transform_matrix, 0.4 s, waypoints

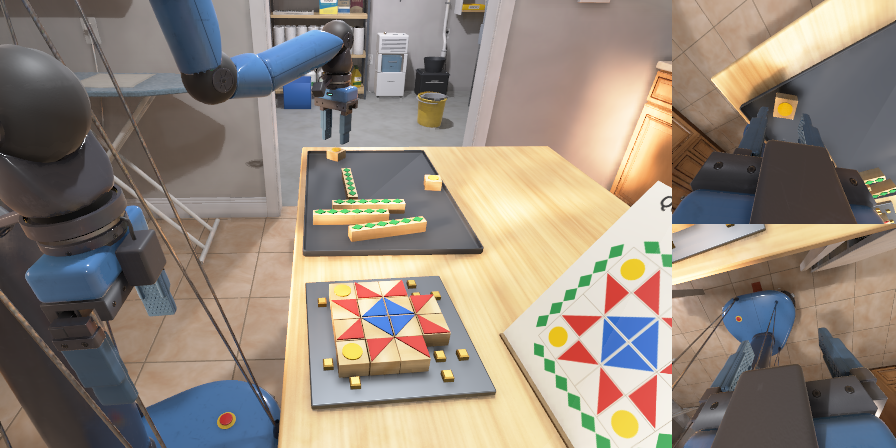R 171 -228 108, 10 0 -99, 0 -100 0, 94. L 367 484 64, 0 0 -100, 79 -61 0, 45. Base. Camera 348 -501 406, 2 85 -52, 100 -2 1
right matrix: 0.995 0.001 0.102 0.171 0.001 -1.000 0.001 -0.228 0.102 -0.001 -0.995 0.108; gripper: 0.094
left matrix: 0.613 0.790 -0.003 0.367 0.790 -0.613 -0.001 0.484 -0.002 -0.002 -1.000 0.064; gripper: 0.045
base: 0.000 0.000 0.000

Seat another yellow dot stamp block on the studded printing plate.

right matrix: 0.995 0.001 0.102 0.171 0.001 -1.000 0.001 -0.228 0.102 -0.001 -0.995 0.109
left matrix: 0.606 0.795 0.001 0.370 0.795 -0.606 0.000 0.485 0.001 0.001 -1.000 0.035
